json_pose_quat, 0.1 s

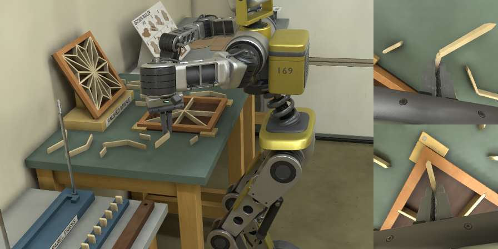R 384 -113 50, 11 -10 -99, -71 -71 0, 5. L 287 206 65, 0 0 -100, 85 52 0, 5. Base. Camera -248 1648 815, 28 -86 -43, -96 -28 -6
{"right": {"position": [0.384, -0.113, 0.050], "rotation": [0.027, 0.921, -0.382, 0.069], "gripper": 0.005}, "left": {"position": [0.287, 0.206, 0.065], "rotation": [0.001, -0.488, -0.873, -0.001], "gripper": 0.005}, "base": [0.000, 0.000, 0.000]}

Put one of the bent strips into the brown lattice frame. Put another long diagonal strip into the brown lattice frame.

{"right": {"position": [0.384, -0.112, 0.049], "rotation": [0.027, 0.922, -0.381, 0.068], "gripper": 0.000}, "left": {"gripper": 0.000}}
